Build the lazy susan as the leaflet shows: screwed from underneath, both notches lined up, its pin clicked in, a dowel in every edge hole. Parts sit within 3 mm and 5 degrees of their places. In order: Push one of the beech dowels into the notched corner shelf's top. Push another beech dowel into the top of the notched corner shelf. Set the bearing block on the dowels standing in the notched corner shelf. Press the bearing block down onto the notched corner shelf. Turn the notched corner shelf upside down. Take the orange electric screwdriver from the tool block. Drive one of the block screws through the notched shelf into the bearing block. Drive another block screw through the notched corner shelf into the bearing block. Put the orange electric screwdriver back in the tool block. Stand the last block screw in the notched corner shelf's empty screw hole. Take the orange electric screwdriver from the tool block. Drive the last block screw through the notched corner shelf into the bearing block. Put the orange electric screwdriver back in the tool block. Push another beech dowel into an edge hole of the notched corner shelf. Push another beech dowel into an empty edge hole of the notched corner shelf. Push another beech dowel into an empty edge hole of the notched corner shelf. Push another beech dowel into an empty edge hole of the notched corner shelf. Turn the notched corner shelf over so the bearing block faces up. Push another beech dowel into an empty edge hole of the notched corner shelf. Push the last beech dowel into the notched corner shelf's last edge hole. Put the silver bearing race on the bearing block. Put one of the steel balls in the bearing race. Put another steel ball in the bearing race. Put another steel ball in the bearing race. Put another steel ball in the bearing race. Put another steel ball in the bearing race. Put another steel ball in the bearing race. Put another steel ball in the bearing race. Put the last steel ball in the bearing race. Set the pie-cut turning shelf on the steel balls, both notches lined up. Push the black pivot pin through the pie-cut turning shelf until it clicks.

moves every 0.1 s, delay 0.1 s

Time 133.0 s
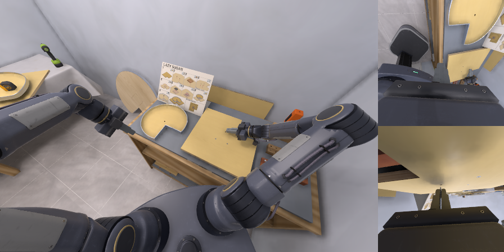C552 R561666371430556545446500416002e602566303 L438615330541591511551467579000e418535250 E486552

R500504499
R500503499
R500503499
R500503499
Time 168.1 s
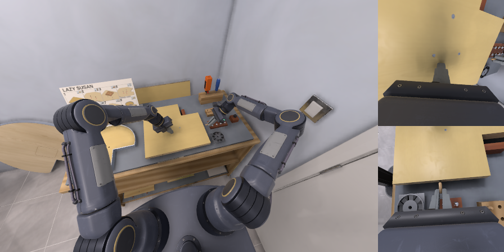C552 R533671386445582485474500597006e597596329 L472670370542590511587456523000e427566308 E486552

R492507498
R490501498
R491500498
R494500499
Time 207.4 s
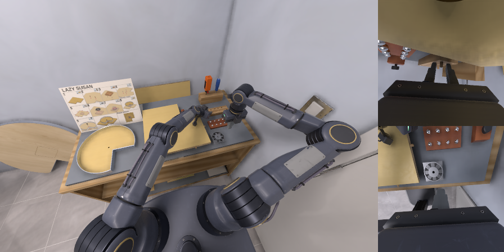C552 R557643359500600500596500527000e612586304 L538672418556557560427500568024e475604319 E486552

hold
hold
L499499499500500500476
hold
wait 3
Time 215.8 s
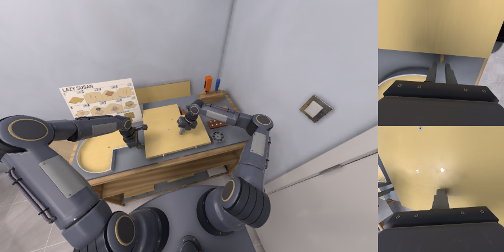C552 R486670367458590489587543523000e581617341 L422676347503600501528500404020e399565292 E486552

hold
hold
hold
hold
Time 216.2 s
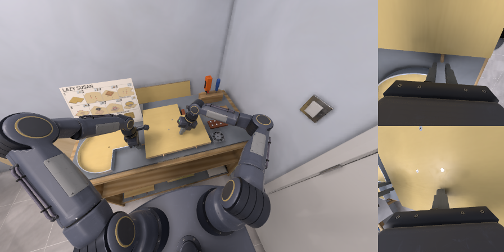C552 R486670367458590489587543523000e582617341 L422676347500600500528500404020e401565292 E486552

hold
L501500500
R499517499 L504500501
R498517499 L508500502
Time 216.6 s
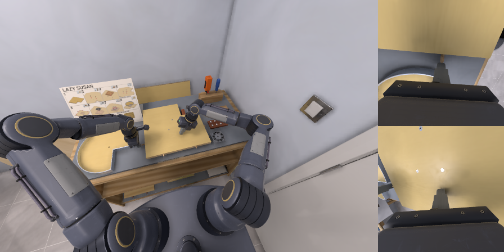C552 R486670367458590489587543523000e582617341 L422676347500600500528500404000e401565292 E486552

R497517498 L510500503
R496517498 L511500503
R495517498 L514500504
R494517497 L516500505
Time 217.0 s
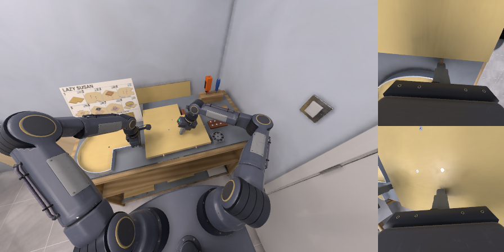C552 R486670368459591489588542523000e581616342 L425676347499600499528500404000e403565294 E486552

R493517497 L518500505
R492517497 L520500505501501498500
L519500505
hold
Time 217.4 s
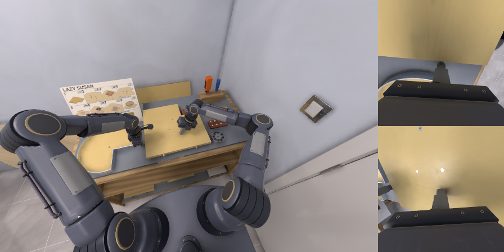C552 R487670368460591490588541523000e581616342 L427676348497600499528500404000e405565296 E486552

hold
hold
hold
R495514498 L509499502
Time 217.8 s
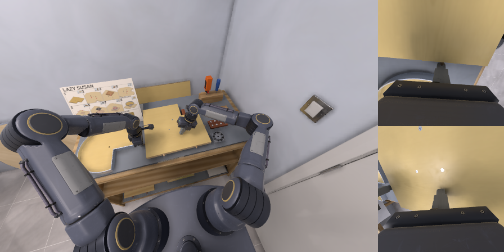C552 R487670368461592490589540523000e581615342 L427676348497600499528500404000e406565296 E486552

R498511498 L502498501502500495540
R499502499 L498492501502495493540
R499491499e501500499 L497485503502488491540e493498492
R501479500500500502500 L498475504502479486540e480496479
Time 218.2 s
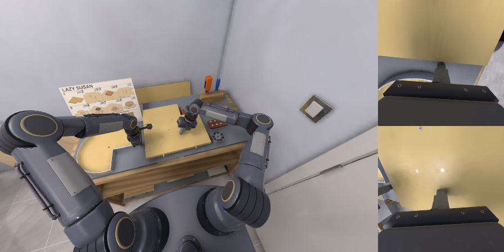C552 R486670367460591489588542523000e581615341 L426675348502600500531500405003e403565293 E486552

R506471502500499504540 L501468505502472481540
R516466511498499509540 L501464507499469479540
R526464521496500514540e522506488 L504464510497470477540
R536467529495500518540e524517485 L504466511495470476540
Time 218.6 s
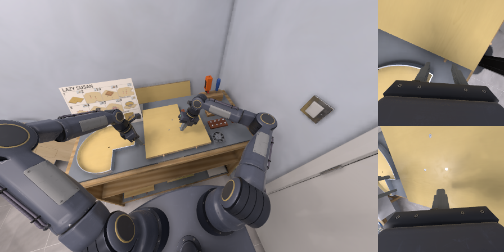C552 R489659369454588488585548523000e585613339 L426663350525597507563489423061e396563283 E486552

R541475532494499520540e519526486 L502470512492470476535
R544486535494499522540e512530489 L501478515490472476500
R544497536494500522540e503530494 L501489518488474476500
R542505534495500520540e494528500 L500496520486475475500
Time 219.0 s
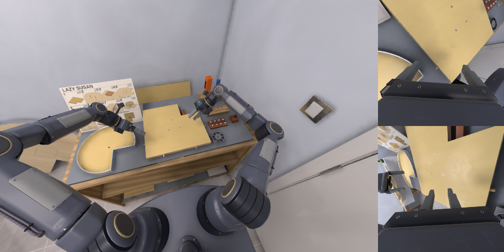C552 R506648383431569480567572519040e593622333 L427650356553583515580456459110e389565278 E486552

R537511531495500518540 L499499522485476474500
R520521518497500512540 L499503521484479474500
R505529506499500505500 L499508520484482476500
R496529499500500501500 L502519513489489485500
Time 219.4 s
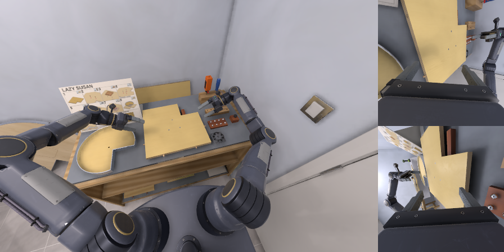C552 R521652396415547476546588513098e590632334 L427649365575563521564423500110e383578282 E486552

R495524498 L505529506495495493500
R497515498 L507530502
L505525501
L503514500
